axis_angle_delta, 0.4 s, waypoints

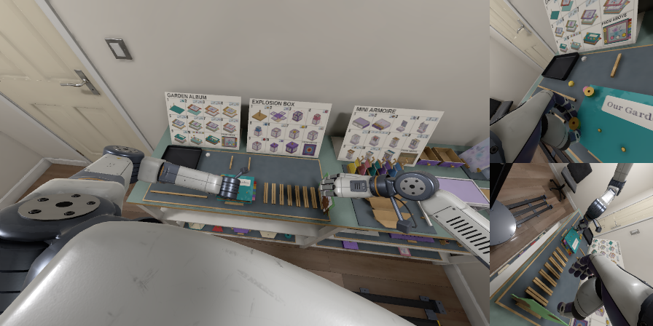R 469 -189 222, 35 7 -93, -25 97 -3, 60, tips 15 9 125, 21 84 125, 4 84 125, -12 85 122, -27 87 109. L 385 257 69, 1 -1 -100, -37 -93 0, 23, tips 15 -28 124, 23 -66 125, 6 -65 125, -10 -40 66, -21 -39 59. Base. Head 21 55. Camera 117 26 770, 54 21 -82, 36 -93 0

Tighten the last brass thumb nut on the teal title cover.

right position: 0.0 0.0 0.0; gripper: 5.9; thumb: 0.0 0.0 0.0; index: 0.0 0.0 0.0; middle: 0.0 0.0 0.0; ring: 0.0 0.0 0.0; little: 0.0 0.0 0.0
left position: 0.0 0.0 -0.1; rotation: 0.06 0.02 1.00 9.7; gripper: 0.5; thumb: 0.1 -1.3 -0.3; index: 0.0 0.6 -0.2; middle: 0.0 0.7 -0.2; ring: 0.0 0.0 -0.3; little: 0.1 -0.1 -0.2
base: 0.0 0.0 0.0
head: -0.1 0.0
